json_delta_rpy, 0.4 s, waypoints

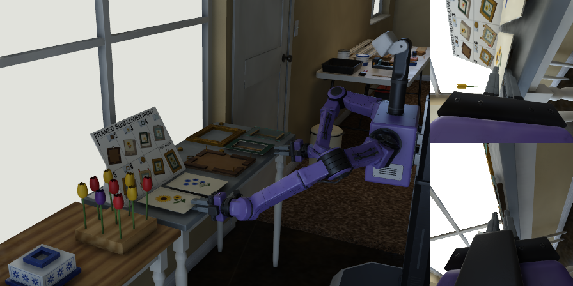R 554 -100 21, 98 -10 -15, -15 2 -99, 14. L 677 565 21, 98 -11 -15, -14 2 -99, 15. Base. Camera -39 2163 881, 35 -87 -34, -93 -37 0

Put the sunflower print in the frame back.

{"left": {"position": {"x": -0.8, "y": -0.4, "z": 0.0}, "rotation": {"roll": -0.1, "pitch": 0.2, "yaw": 0.0}, "grip": 0.06}, "base": {"forward": -0.2, "left": 0.0, "turn_left": 0.0}}
